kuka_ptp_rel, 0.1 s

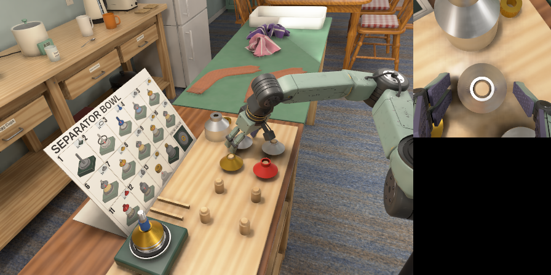R joints 84 95 -75 124 -101 91 -111, 672 -197 36, 36 -21 -91, -50 -87 0, 90. Torso joints 591. Base. Camera 418 532 648, 37 -70 -61, -91 -40 -9

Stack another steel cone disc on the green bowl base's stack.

GRIP(62.8)
